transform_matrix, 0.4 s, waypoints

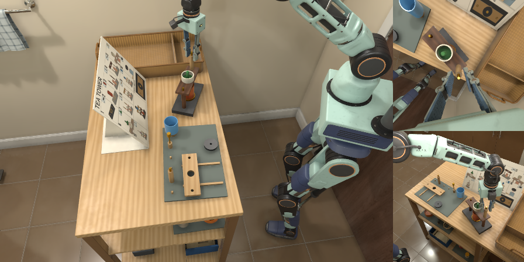R 643 -100 212, 1 0 -100, 93 -38 1, 31. Base. Camera 308 851 969, 19 -58 -79, -95 -31 0
matrix: 0.375 0.927 0.005 0.643 0.927 -0.375 -0.002 -0.100 0.001 0.006 -1.000 0.212; gripper: 0.031
base: 0.000 0.000 0.000

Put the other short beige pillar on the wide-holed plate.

matrix: 0.375 0.927 0.005 0.639 0.927 -0.375 -0.001 -0.080 0.001 0.005 -1.000 0.260
